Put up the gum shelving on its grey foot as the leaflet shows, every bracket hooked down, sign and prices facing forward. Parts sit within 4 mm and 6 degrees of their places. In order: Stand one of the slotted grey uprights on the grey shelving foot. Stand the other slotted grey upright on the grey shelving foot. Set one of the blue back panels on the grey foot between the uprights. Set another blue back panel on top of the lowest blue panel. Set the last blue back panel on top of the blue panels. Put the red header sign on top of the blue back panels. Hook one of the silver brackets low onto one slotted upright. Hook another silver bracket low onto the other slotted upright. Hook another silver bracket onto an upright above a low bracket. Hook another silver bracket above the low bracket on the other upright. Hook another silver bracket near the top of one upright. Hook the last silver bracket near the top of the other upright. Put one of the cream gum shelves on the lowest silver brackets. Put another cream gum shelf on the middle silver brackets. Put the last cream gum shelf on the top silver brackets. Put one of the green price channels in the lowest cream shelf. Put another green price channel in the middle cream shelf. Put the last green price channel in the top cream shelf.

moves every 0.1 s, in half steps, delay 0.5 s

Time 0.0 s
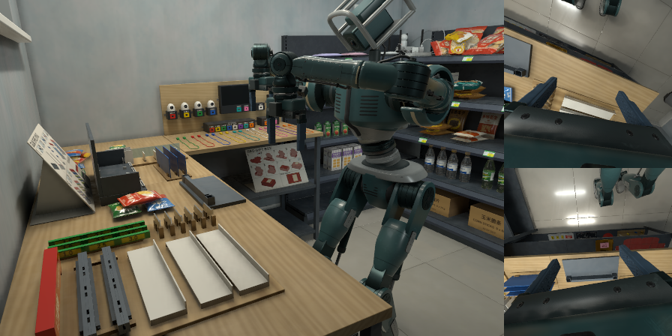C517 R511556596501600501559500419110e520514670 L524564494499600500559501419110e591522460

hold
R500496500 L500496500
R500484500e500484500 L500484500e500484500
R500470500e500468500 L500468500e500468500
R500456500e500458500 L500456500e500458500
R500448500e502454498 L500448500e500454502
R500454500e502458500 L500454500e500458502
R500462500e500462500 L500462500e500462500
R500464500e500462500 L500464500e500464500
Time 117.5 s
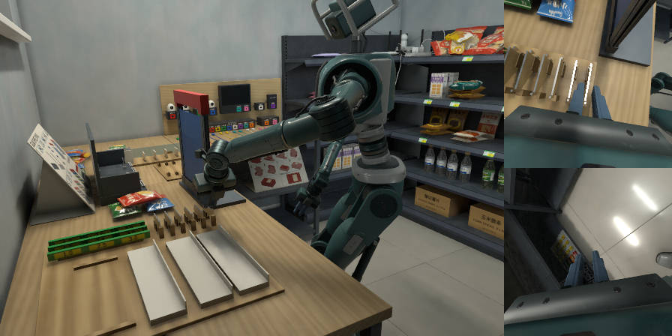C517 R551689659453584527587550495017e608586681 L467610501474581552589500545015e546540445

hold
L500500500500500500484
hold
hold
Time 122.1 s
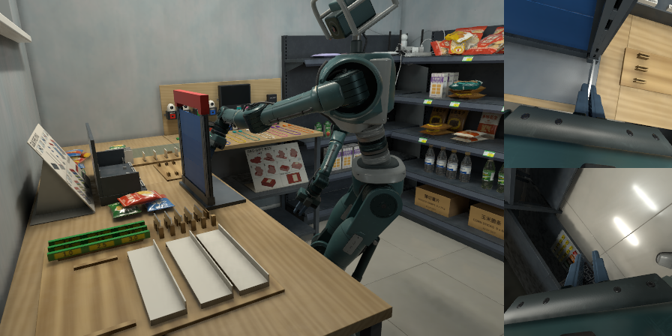C517 R551689659453584527587550495017e608586681 L450607603457587478455500589002e506554548

L486494498505496497500
L474488496509494497500
L476490495509496497500
L489496496
L497498497
L499500497499500502500
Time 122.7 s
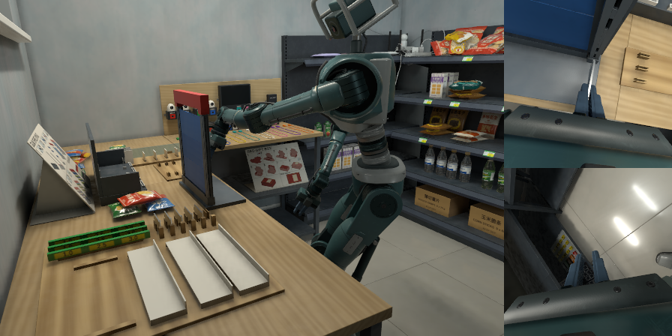C517 R551689659453584527587550495017e608586681 L450607603457588478455500589002e506553548

L499500496
L499500496
L501498496
L501496496
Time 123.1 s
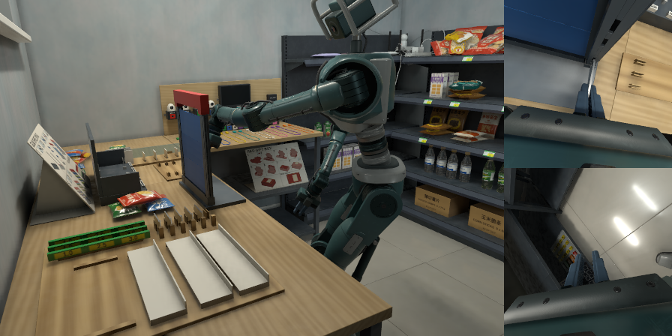C517 R551689659453584527587550495017e608586681 L446606603460590482452496588002e506552547

L499494497
L497492497
hold
L497498497
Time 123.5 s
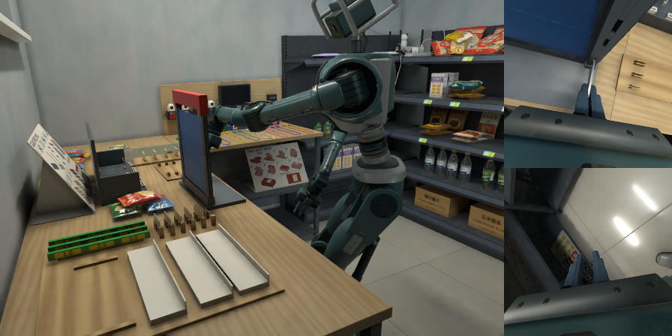C517 R551689659453584527587550495017e608586681 L446605602459589482452496588002e505552547

L498500499497500503500
L498504499494500506500
L498506499493498508500
L497508501493500510500
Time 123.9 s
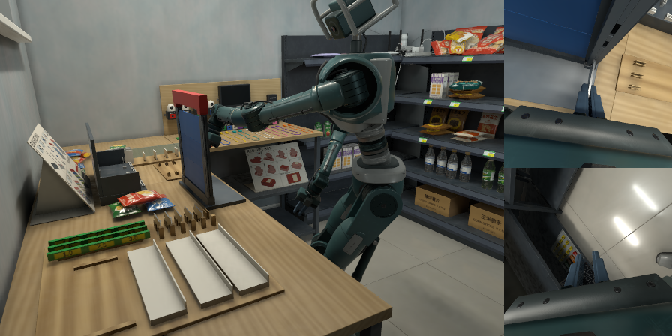C517 R551689659453584527587550495017e608586681 L446604602459589482453496588002e505552546

L500508500493500508500e501494511
L500506500494500505500e501490509
Le501494504
hold
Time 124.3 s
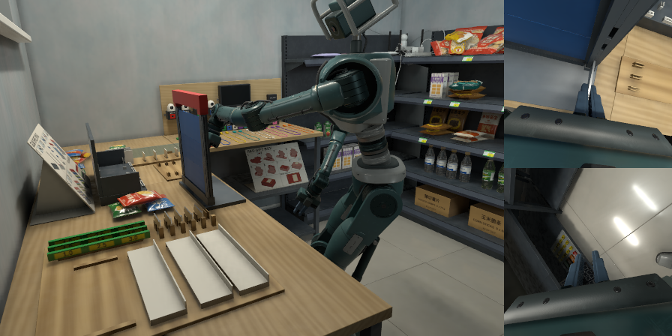C517 R551689659453584527587550495017e608586681 L445604601457588480453497588002e505552547

hold
hold
hold
L496500499499500502500
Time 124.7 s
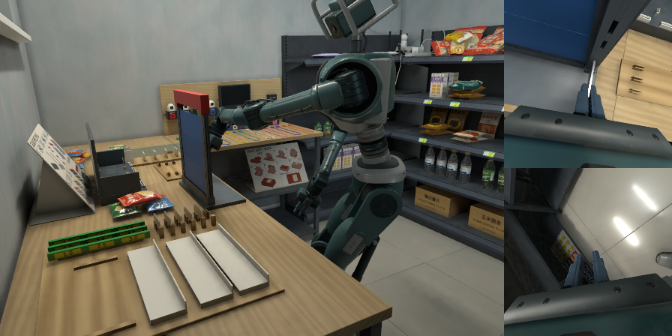C517 R551689659453584527587550495017e608586681 L445606601452584475452499588002e506551549

L494502498499500504500
hold
L497504497
L499506497
L499506497497500501500
L498506499
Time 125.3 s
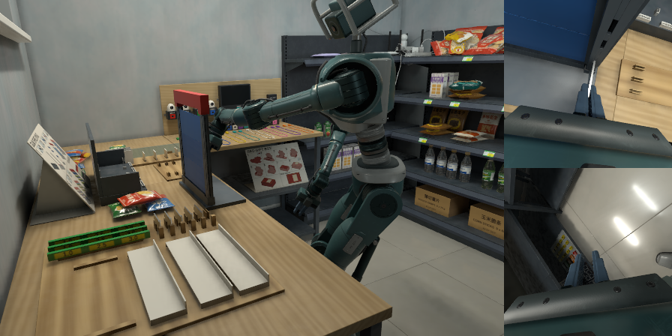C517 R551689659453584527587550495017e608586681 L444606601451584475452498588002e506551549

L498504499499500502500
L498504499
L499504497499500502500
hold
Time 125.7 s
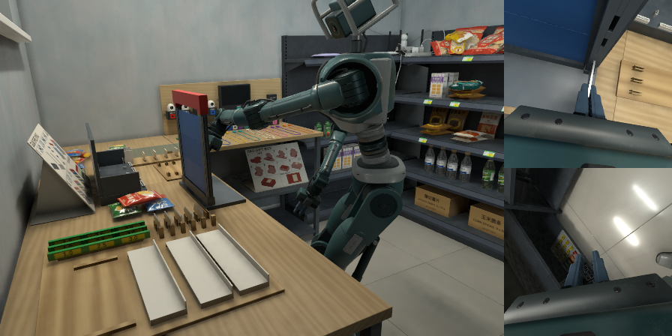C517 R551689659453584527587550495017e608586681 L444607601450583475453498588002e506551549

hold
hold
L500506500
L500510500
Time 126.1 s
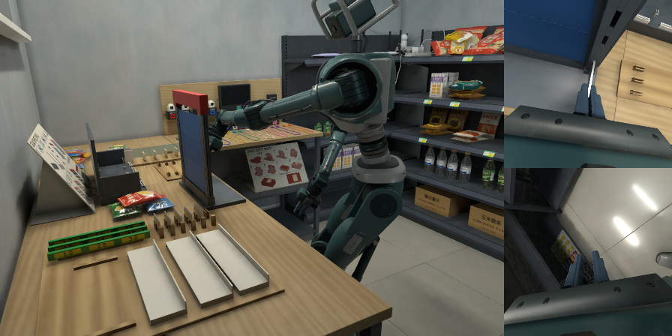C517 R551689659453584527587550495017e608586681 L444608601450583474453498588002e507552549

L502508501
hold
hold
L500506500501500498513
hold
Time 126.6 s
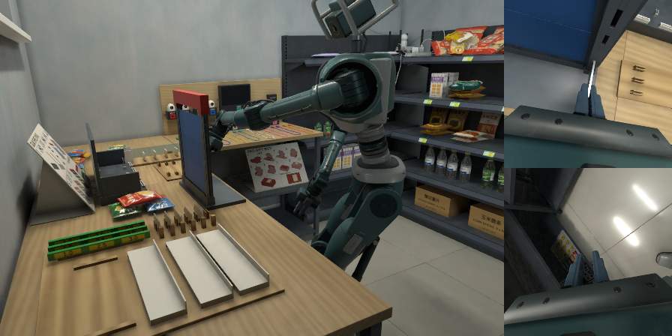C517 R551689659453584527587550495017e608586681 L444608601449582474453498588002e507552550

hold
hold
hold
hold
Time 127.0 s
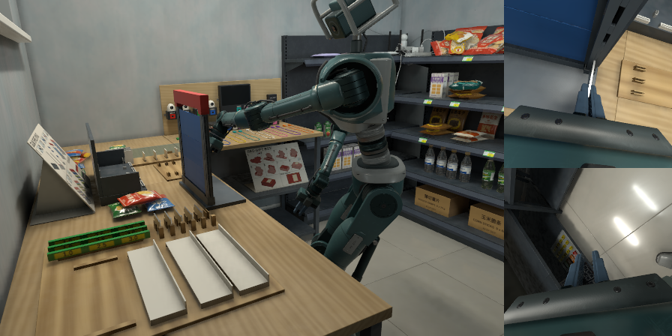C517 R551689659453584527587550495017e608586681 L444608601448582474453498588002e507552550

L513480506
L524462512
L529452515
L531456514501500498500
L542458500504506489500
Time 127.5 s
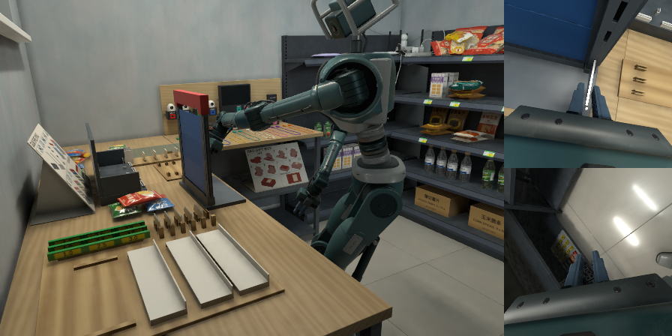C517 R551689659453584527587550495017e608586681 L444609601449582474452498588015e507552550

L557464480507516477500
L566478456514526467500
L572492436520534462500
L576498423523540465500
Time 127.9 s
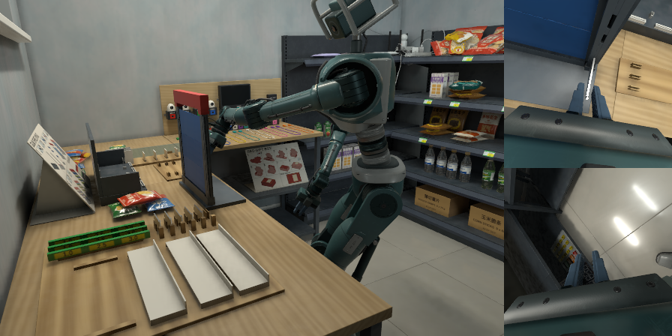C517 R551689659453584527587550495017e608586681 L449601604449582474453498588015e505549548

L580496418526544470500
L581496414528544477500
L577498413530544484500
L575500408528544492500
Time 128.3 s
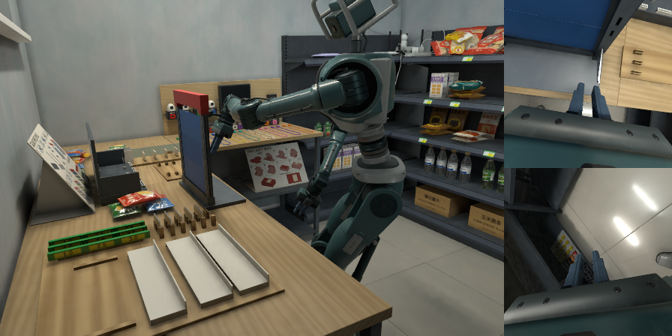C517 R551689659453584527587550495017e608586681 L461595598462591488466498594015e500551528

L571500407525542499500
L565500405521542507500
L556502400515542511500
L542506392510542516500
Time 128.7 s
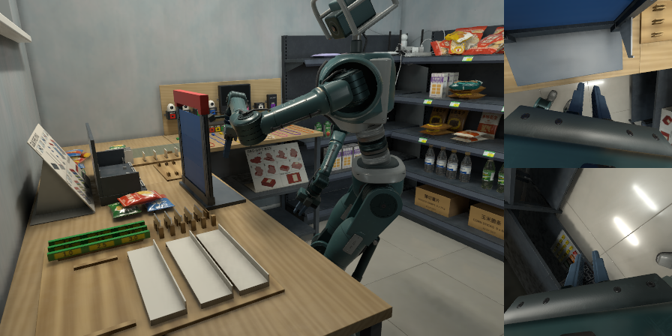C517 R551689659453584527587550495017e608586681 L478594580479597515495483598015e504556495

L523512386505540518500
L493516389498536518500
L466520393495534517500
L443524401493534517500
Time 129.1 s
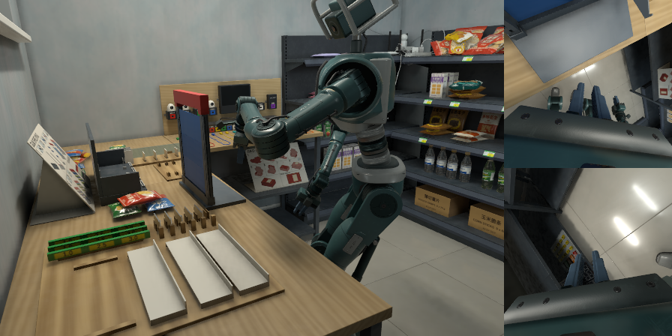C517 R551689659453584527587550495017e608586681 L492593560485592537526468591015e522554464

L428528407495534517500
L422530413497532518500
L419530416498530520500
L419530416501530525500
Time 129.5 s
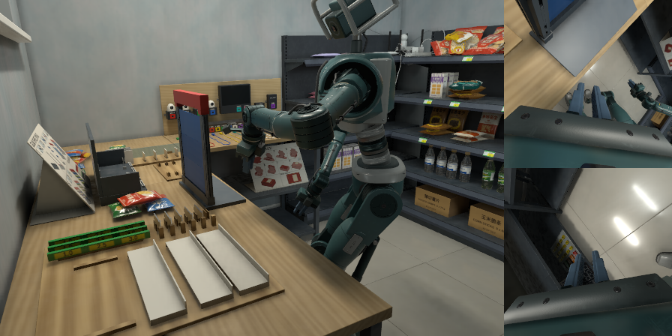C517 R551689659453584527586550495017e608586681 L495595539484589543552470580015e538543449

L420530419502528528500
L431526431502524526500
L446520445501518523500
L470510470500510515500
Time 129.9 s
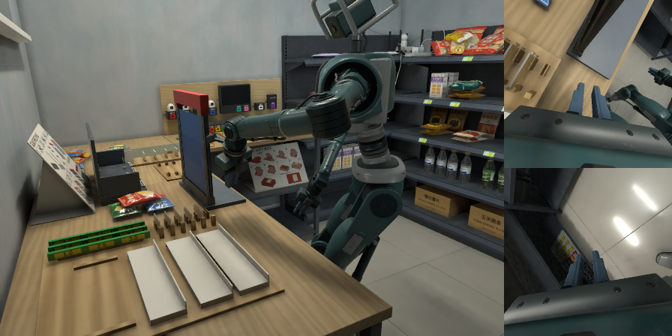C517 R551689659453584527587550495017e608586681 L480601519484588544573481566015e544538445

L491504489
hold
hold
hold
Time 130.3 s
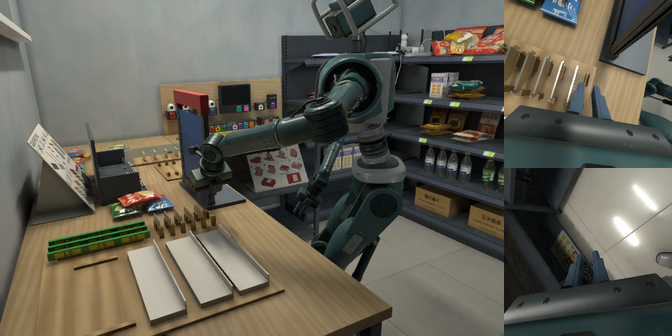C517 R551689659453584527587550495017e608586681 L462608501476583550587496549015e543542446

hold
L502498501
hold
hold
hold
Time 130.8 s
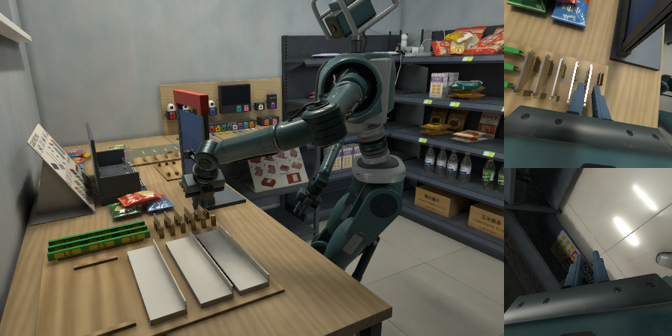C517 R551689659453584527587550495017e608586681 L460608498474582550589500546015e542542447

L499518502502500501500
L499534504504500501500
L499540502
L499534502502500501500
L499520502
L500508500
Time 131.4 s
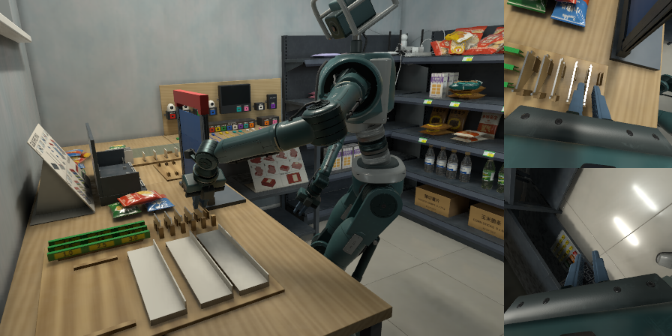C517 R551689659453584527587550495017e608586681 L460608498474582550589500546015e543542447

hold
L500500500500500500485
hold
hold
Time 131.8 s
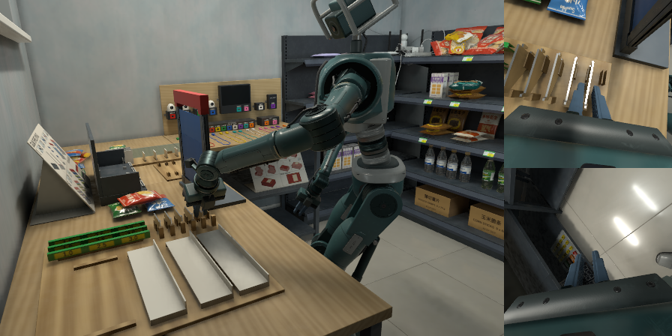C517 R551689659453584527587550495017e608586681 L459616499473581552589499546015e541546448

hold
hold
hold
L500460500
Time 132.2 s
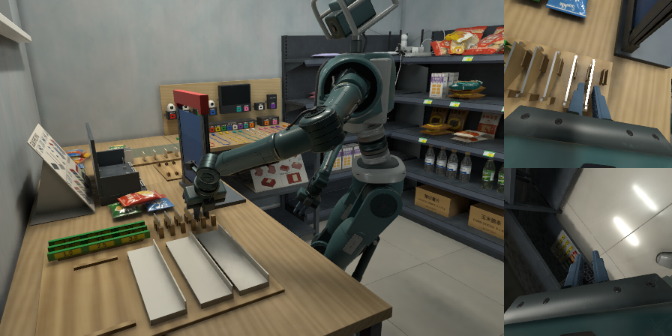C517 R551689659453584527587550495017e608586681 L459617499473581552589499546007e541546448

L501422503
L512418510499490491500
L525440520495478482500
L536464532491464474500
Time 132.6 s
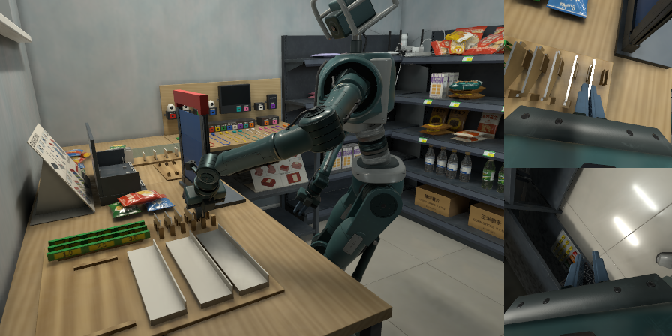C517 R551689659453584527587550495017e608586681 L459617498473581552589499547002e541546448

L544482539491454470500
L552490543491450470500
L554492542490448472500
L555492544491444474500
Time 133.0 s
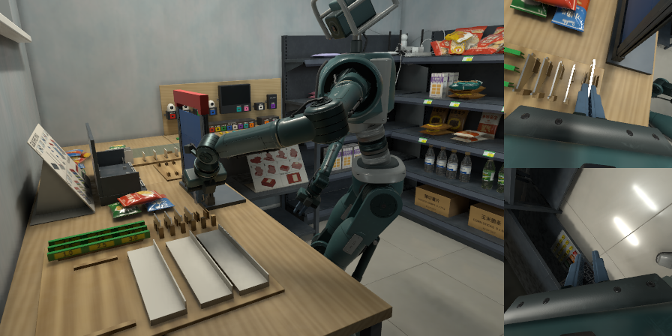C517 R551689659453584527587550495017e608586681 L461603500474583550586496551002e543541446

L555492546491444476500
L554494548489444480500e473510513
L552494550488442484500e465518518
L547496557488440490500
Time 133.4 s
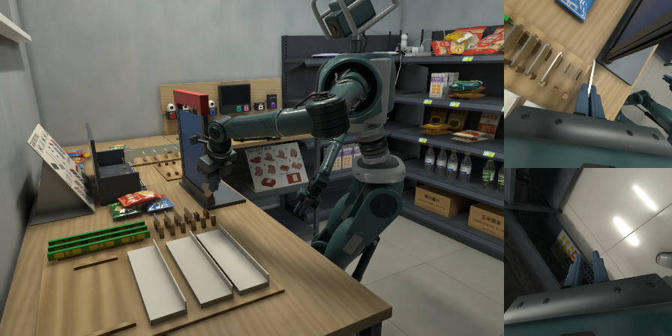C517 R551689659453584527587550495017e608586681 L473599509479592533558485580002e544538445

L541500565487440496500
L522508570484442505500
L503516570483446514500
L480530563482452524500
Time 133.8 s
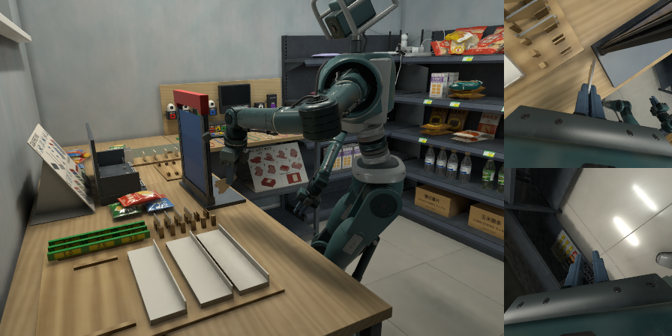C517 R551689659453584527587550495017e608586681 L485597519482597518519486597002e538541448

L465536552480458530500
L463534539485470529500e454526576
L469524526488480524500e465504552
L480512511494490513500e482496526
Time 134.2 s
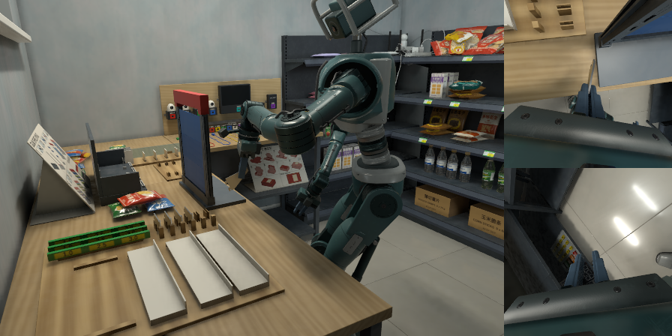C517 R551689659453584527587550495017e608586681 L490599534475597498477496597002e523553462

hold
L500500500
hold
L498500499502500501500
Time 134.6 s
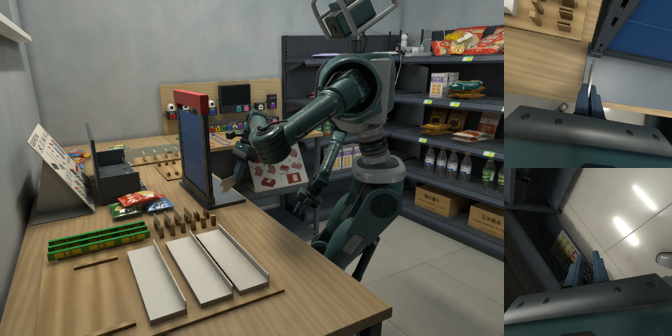C517 R551689659453584527587550495017e608586681 L483606543460589480455500589002e513560479

L485496495506498502500
L471494491508498500500
L475494492
L487498494502500501500
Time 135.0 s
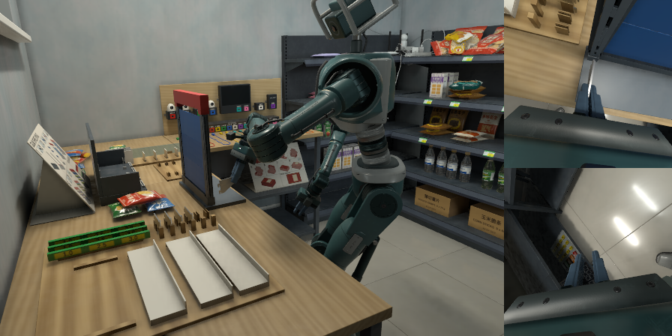C517 R551689659453584527587550495017e608586681 L482606543459588478454500589002e512560480

hold
L499500497
L501500496
L501498496
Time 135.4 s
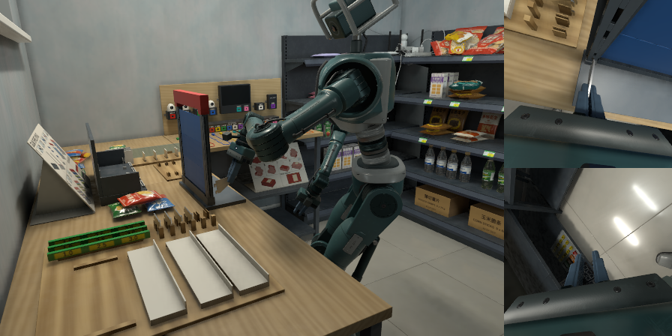C517 R551689659453584527587550495017e608586681 L478606542459589481453496588002e513559478

L501496496
L499496497
L499494497
L496494499
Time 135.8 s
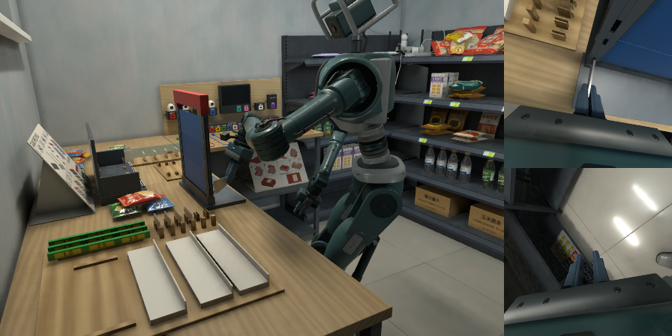C517 R551689659453584527587550495017e608586681 L477605541458589482453496588002e513558477

L496494499
L496496499
L494500498496500505500
L494504498493500508500
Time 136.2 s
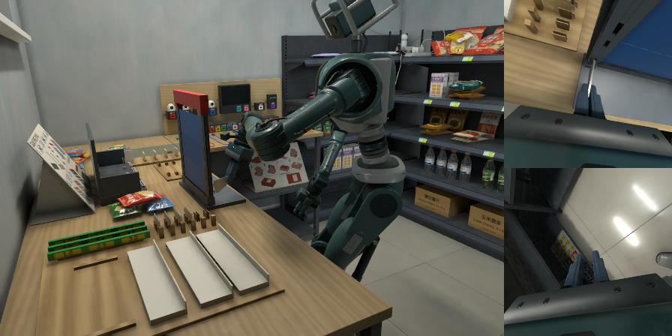C517 R551689659453584527587550495017e608586681 L477605541458589482453496588002e513558476

L494506498493500510500
L492508498493500510500e491494508
L492508498493500508500e489488507
L492508498494500506500e492490506
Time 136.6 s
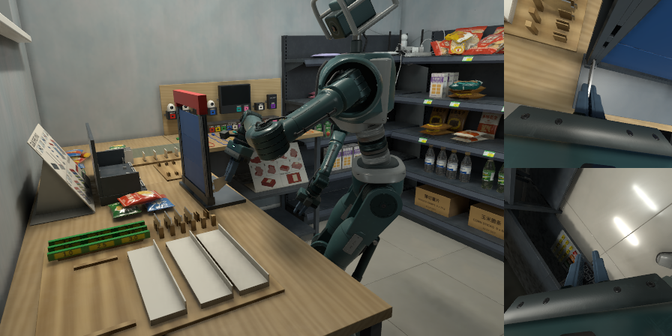C517 R551689659453584527587550495017e608586681 L477604541458589481453496588002e513558476

Le495492503
hold
hold
hold
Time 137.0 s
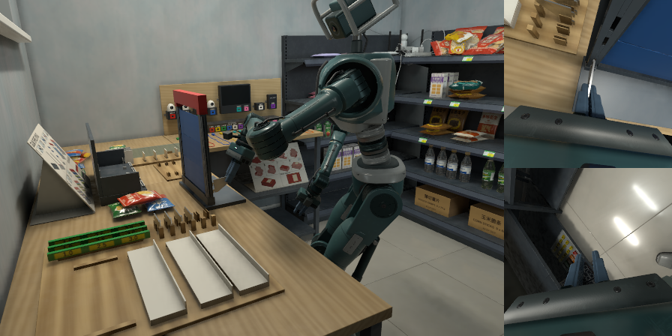C517 R551689659453584527586550495017e608586681 L477605541452585477453498588002e512557478

L500502500501500498500
L505500504503500497500
L514498509504500493500
L520496510505500491500
L515496507504500493500
hold
